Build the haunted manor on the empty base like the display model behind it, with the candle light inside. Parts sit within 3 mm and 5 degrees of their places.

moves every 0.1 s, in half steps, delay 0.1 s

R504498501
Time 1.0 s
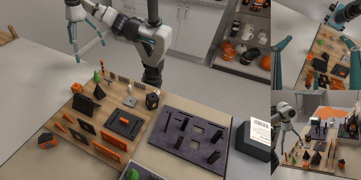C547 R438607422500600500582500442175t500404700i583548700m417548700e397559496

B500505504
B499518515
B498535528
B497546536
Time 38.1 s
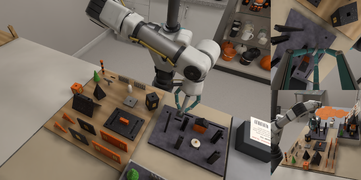C547 R550642352499600499544501590004t500488699i504505697m494505697e473551395

R502512501
hold
hold
hold
hold
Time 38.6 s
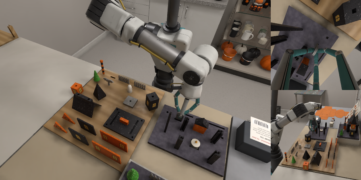C547 R550645352499600499544501590004t500488699i504505698m494505697e473552393

R503500503499500502500
R502504508497500503500
R504508507
R503510505
R502512501
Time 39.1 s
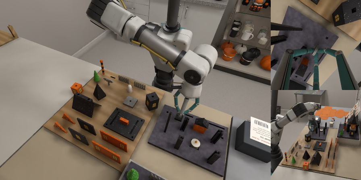C547 R550646353498600497544503590004t500488699i504505698m494505697e474552394

R502512501e503502497
R502514501
R502512501
R502514501
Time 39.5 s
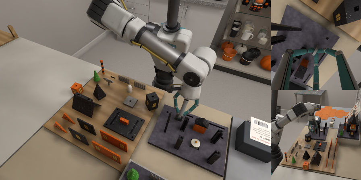C547 R550648353498600497544503590004t500488699i504505698m494505697e474552394

R502512501
hold
hold
hold
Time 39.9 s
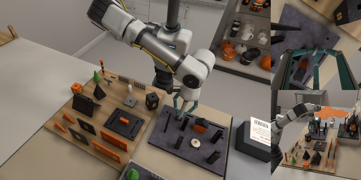C547 R550650353498600497544503590004t500488699i504505698m494505697e475552393

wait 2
Rt500505498i496495498m504496498
Rt500501500i500499500m501500500
Rt500499500i501500500m499500500
Rt500499500i501501500m498501500
Rt500498500i502501500m498501500
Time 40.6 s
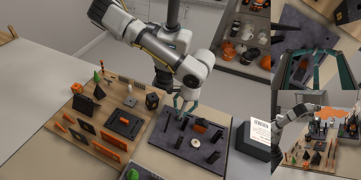C547 R550650353498600497544503590006t500487699i505505698m494506698e475552393

Rt500498500i503501500m497501500
Rt500497500i503501500m497501500
Rt500498500i506502501m496502501
Ri506502501m496502501
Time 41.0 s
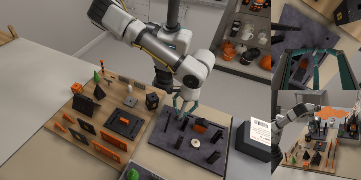C547 R550650353498600497544503590012t500484699i508507698m491507698e475553393

Ri505502501m496501501
Ri503501501m497501501
Rt500499501
hold
Ri501500500
hold
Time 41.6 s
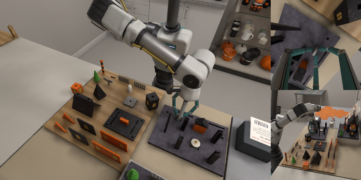C547 R550650353498600497544503590022t500482700i514509700m485509699e475553393

hold
R502486500
R502472500t500498500i502501500m497501500
R502454501t500492500i507504500m493504500
R503442503t500487500i511506500m488506500
R497426505500496500500t500484500i514508500m486508500
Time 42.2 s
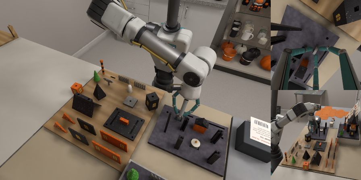C547 R550647353498600497544503590028t500479700i518510700m482510699e474551394

R489416507500490502500t500485500i514508500m486508500
R475416517500480500500
R461424526502468501500
R453442533502460500500
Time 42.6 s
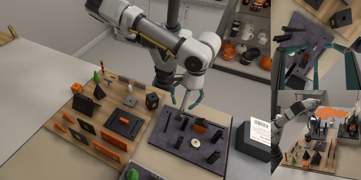C547 R548634354498600497540503592066t500460700i534520700m466519699e472547398

R447458536502458501500
R447474536502456501500
R449482536502456501500
R449490536504456501500
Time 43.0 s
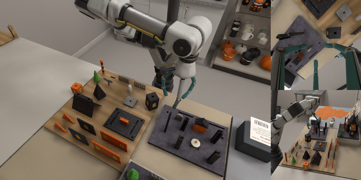C547 R539626359499600498518503598069t500459700i535520700m465520699e462547403

R449494536504456499500
R447498536504456499500e439522526
R449502536502458500500
R451510535502458500500
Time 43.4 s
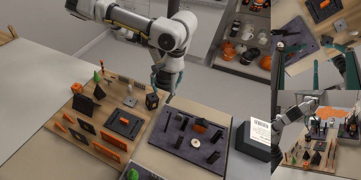C547 R530625365500600499492501600069t500459700i535520700m465520699e452550407

R453520535502460501500
R462534528502466501500
R474540519502476500500
R488532511
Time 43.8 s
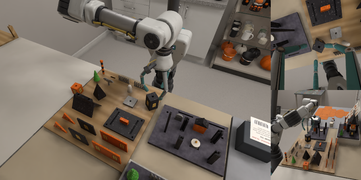C547 R523627370500600500471500596069t500459700i535520700m465520699e443554411

R497516505500494500500
hold
hold
hold
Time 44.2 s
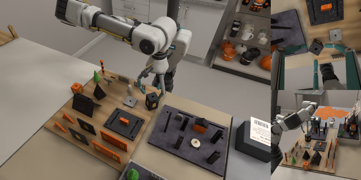C547 R520632372501600500464500593069t500459700i535520700m465520699e440557411

hold
R502522500
R502544501499502502500t500503500i497498500m502499500
R502560501t500506500i496497500m504498500
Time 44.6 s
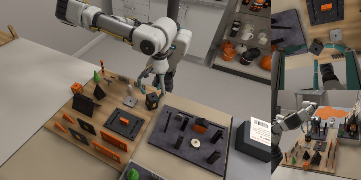C547 R520634372500600500464500593068t500459700i535520700m465520699e440557410

R504556501i496497500
R504538501t500503499i497498499
Rt500508498i490495498m509495498
Rt500500499i499500500m501499500
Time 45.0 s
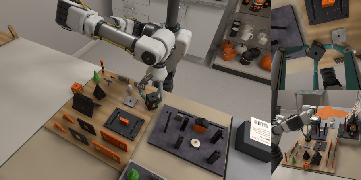C547 R520642372499600500464500593059t500465700i531517700m468518699e440561408

R502500501t500501501i499500501m501500501
Rt500503501i502502501m499501501
Rt500504500
Rt500505500
Rt500503499i493496499m507496499
